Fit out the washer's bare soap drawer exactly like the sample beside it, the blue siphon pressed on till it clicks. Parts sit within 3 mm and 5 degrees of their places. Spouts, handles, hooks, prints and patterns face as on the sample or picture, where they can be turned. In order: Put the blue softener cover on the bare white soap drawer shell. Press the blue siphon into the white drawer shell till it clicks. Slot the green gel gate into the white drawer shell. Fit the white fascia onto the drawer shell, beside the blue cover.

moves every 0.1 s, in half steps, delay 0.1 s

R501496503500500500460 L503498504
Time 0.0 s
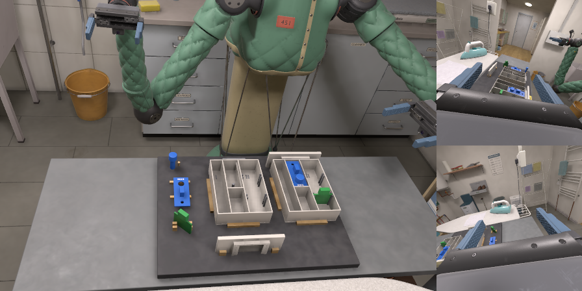C542 R444612469506510401400497493110e452728551 L624629427405507469469499595110e738684537

R504500500500498500460
R509504496503494499460
R517514488508488502460 L501496503
R526524480513480502474
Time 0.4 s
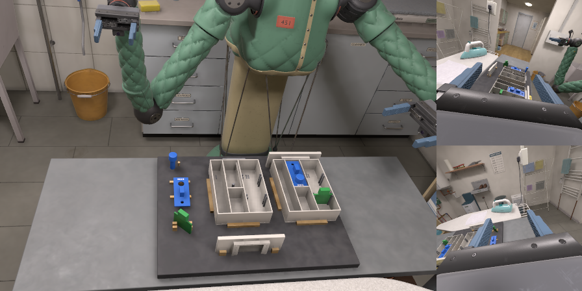C542 R445614468511513401401498489055e452727551 L624629427405507469469499595110e738684537

R537532472514474503500
R539536466516472504500
R542540465518470505500
R541540467518468505500
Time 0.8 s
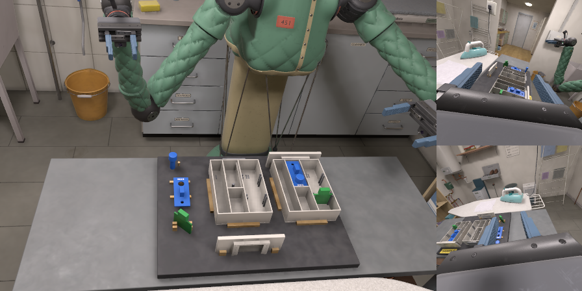C542 R452621461528523407404498471048e450726552 L624629427405507469469499595110e738684537

R540540469517468506500e484486492
R540538469516468508500e484484487
R540538469515470510500e481480488
R539538468515470510500e479478487
